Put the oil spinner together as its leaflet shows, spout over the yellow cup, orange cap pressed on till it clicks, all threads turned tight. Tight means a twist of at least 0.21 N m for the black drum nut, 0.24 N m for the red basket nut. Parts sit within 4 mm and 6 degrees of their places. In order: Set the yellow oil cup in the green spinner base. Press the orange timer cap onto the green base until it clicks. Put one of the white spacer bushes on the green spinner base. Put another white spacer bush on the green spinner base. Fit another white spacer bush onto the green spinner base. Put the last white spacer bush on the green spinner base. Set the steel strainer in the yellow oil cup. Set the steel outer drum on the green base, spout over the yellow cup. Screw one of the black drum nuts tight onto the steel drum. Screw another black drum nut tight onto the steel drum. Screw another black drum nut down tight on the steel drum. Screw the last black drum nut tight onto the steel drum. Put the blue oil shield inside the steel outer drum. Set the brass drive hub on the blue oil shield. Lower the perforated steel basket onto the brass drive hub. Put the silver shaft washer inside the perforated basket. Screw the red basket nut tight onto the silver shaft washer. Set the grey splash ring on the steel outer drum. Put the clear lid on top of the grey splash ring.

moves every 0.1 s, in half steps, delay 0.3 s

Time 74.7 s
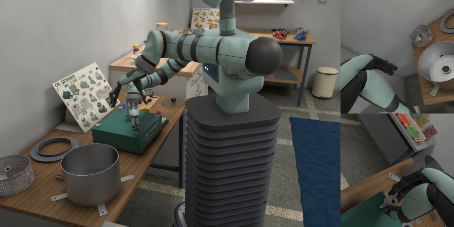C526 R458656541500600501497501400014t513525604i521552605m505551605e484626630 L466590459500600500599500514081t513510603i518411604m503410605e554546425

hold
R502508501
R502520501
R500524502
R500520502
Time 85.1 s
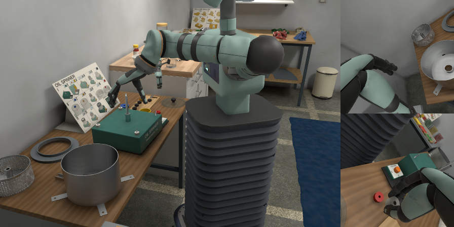C526 R479653663500600500505500400013t513525604i520549605m506552605e543587681 L465589454499600499599501514081t513510603i518411604m503410605e553546418

B523558500
B524559500
B523558500
B522555500
B520549500
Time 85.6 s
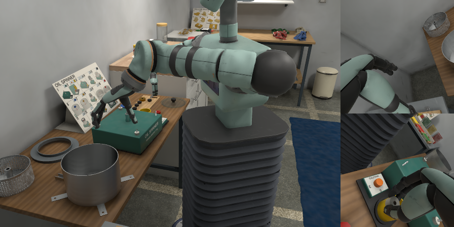C526 R474653631500600500505500400013t513525604i520549605m506552605e538587650 L460590422500600500599500515081t513510603i518411604m503410605e548546388

B517541500
B513533500
B509523501
B505512501
Ri499496499
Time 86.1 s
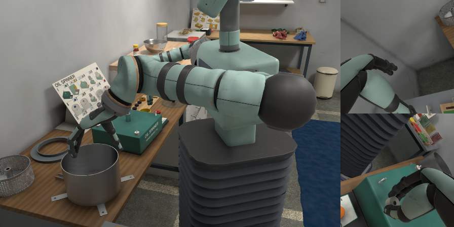C526 R469652600500600500505500400013t513525604i520549605m506552605e534587620 L455590390500600501599500515081t513510603i518411604m503410605e543546357

hold
hold
hold
hold
hold
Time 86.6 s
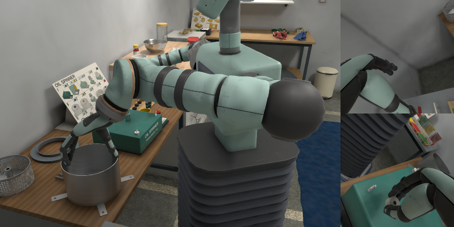C526 R468653594500600500505500400013t513525604i520549605m506552605e533587613 L455590385500600500599500515081t513510603i518411604m503410605e543546350

hold
hold
hold
R524490490500504500500
R545482481500510500500
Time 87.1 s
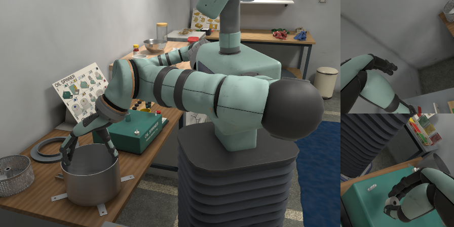C526 R468653594500600500505500400013t513525604i520549605m506552605e532587613 L455590384500600500599500515081t513510603i518411604m503410605e542546350

R547492482500512500500
R540506486500510500500
R523508492
hold
hold
